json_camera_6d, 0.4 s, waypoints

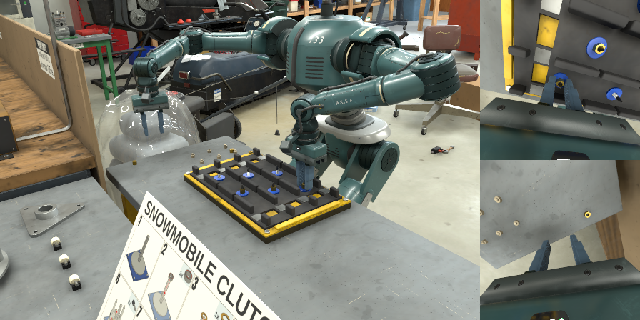R -286 -98 1465, 5 92 40, -95 17 -27, 39. L 172 61 1178, 5 91 40, -58 -30 75, 19. Base. Camera 585, -5 -91 -40
{"right": {"position": [-0.286, -0.098, 1.465], "rotation": [0.317, 0.366, -0.875, -0.947, 0.167, -0.273], "gripper": 0.039}, "left": {"position": [0.172, 0.061, 1.178], "rotation": [-0.812, 0.268, -0.519, -0.582, -0.302, 0.755], "gripper": 0.019}, "base": [0.000, 0.000, 0.000]}

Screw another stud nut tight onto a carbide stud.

{"right": {"position": [-0.286, -0.098, 1.465], "rotation": [0.317, 0.366, -0.875, -0.947, 0.167, -0.273], "gripper": 0.039}, "left": {"position": [0.172, 0.061, 1.178], "rotation": [-0.033, 0.405, -0.914, -0.998, 0.028, 0.048], "gripper": 0.019}, "base": [0.000, 0.000, 0.000]}
